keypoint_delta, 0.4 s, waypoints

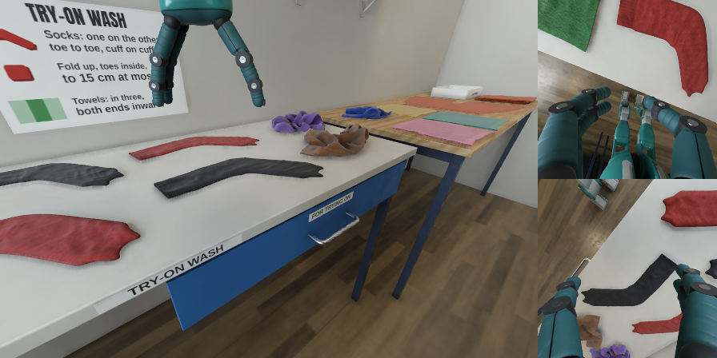R -89 43 337, 1 100 0, -99 1 14, 126, tips 0 -75 146, 12 74 147, -12 74 147. L -406 44 57, -1 100 0, 54 0 84, 45, tips 0 32 146, 12 -30 147, -12 -30 147. Base. Head -46 29. Camera 1066, 0 48 88, 100 0 0

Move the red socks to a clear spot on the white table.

R500501502501500500501499500 L500500502503500503498500495t500500500i500500500m500500500 B523474491
